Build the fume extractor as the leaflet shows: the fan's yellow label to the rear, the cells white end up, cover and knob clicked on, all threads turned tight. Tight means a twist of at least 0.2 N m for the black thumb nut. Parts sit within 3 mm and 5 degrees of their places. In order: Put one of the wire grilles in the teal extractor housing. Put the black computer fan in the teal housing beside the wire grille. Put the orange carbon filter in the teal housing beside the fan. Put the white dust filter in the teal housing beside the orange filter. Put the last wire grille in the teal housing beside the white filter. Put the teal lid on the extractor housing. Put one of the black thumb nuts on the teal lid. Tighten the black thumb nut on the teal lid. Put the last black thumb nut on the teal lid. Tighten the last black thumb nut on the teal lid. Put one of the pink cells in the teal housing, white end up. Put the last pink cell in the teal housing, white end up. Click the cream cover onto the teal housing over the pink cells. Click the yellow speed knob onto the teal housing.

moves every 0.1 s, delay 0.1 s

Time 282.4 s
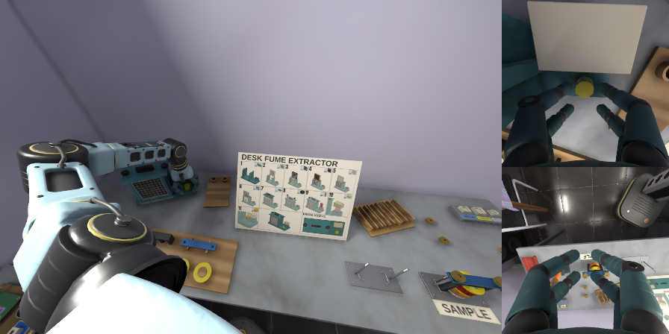C542 R657576234500600500402500521015t519484631i519516631m481516631r481485631e605518178 L428646376497600500595502532035t518526631i519474631m481475631r481525632e403557312 E536542

L504477500m500487500r500513500
L509465502i500489500
L514457503
L513447503
L509438501
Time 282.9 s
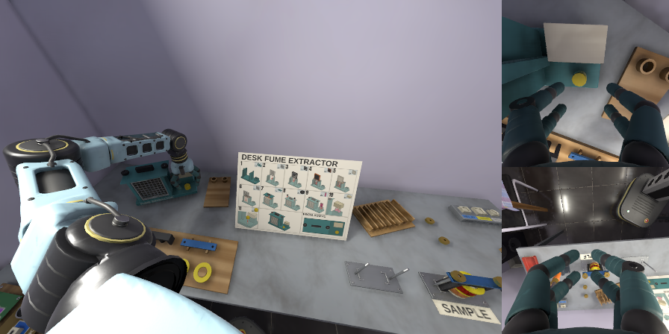C542 R657576234500600500402500521015t519484631i519516631m481516631r481485631e605518178 L431635377497600500595502532058t518537631i519463631m481463631r481538632e402555311 E536542

L505430500500500499500
L502425500
L502422500499500498500
L502422500
L502427500
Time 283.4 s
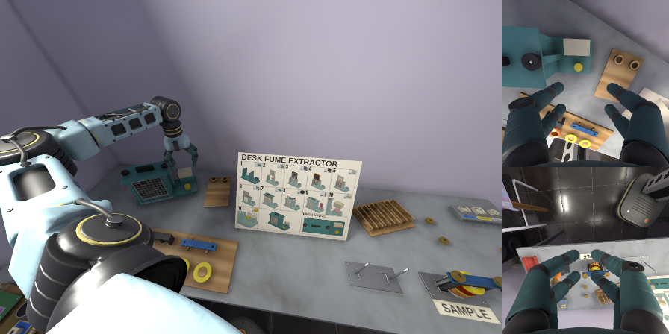C542 R657576234500600500402500521015t519484631i519516631m481516631r481485631e605518178 L433606377499600501595501532059t518537631i519462631m481462631r481538632e400550308 E536542

L501435499500500499500
L501449499
L500463499
L500478499
hold
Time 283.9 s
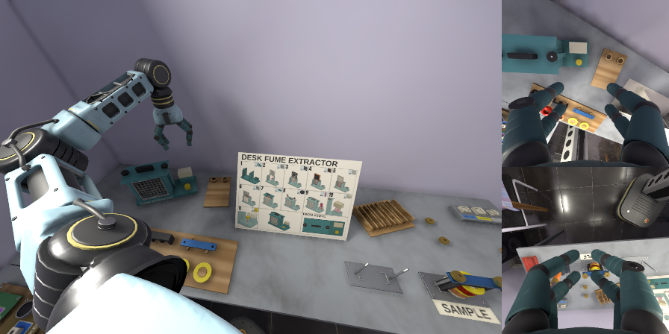C542 R657576234500600500402500521015t519484631i519516631m481516631r481485631e605518178 L434583378500600501595500532059t518537631i519462631m481462631r481538632e402551311 E536542

hold
hold
hold
hold
hold
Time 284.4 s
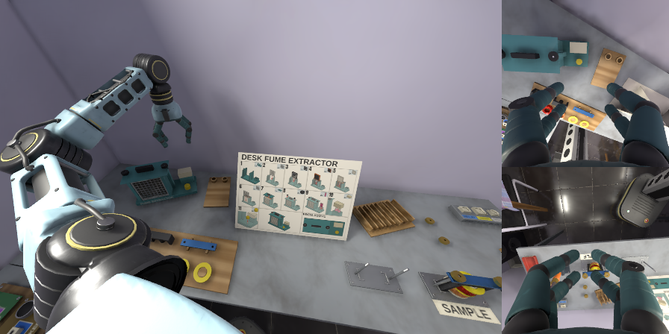C542 R657576234500600500402500521015t519484631i519516631m481516631r481485631e605518178 L434581378500600500595500532059t518537631i519462631m481462631r481538632e403552312 E536542

hold
hold
hold
hold
hold
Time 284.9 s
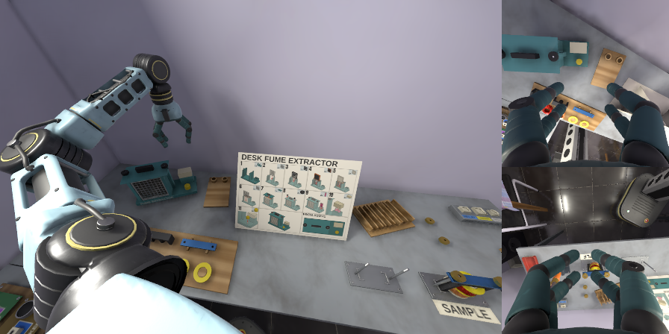C542 R657576234500600500402500521015t519484631i519516631m481516631r481485631e605518178 L434581378500600500595500532059t518537631i519462631m481462631r481538632e403552312 E536542

done
